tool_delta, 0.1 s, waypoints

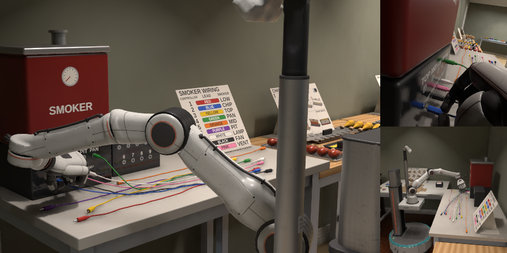R -386 487 1586, -15 84 52, 70 -29 66, 0, tips 23 55 155, 26 76 156, 10 64 90, -14 60 80, -31 59 73. Base. Camera 522, 0 18 98, 100 0 0

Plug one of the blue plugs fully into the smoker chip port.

R507499503500500500500t504522487i505478486m500500500r500501499l501500500 B500499500
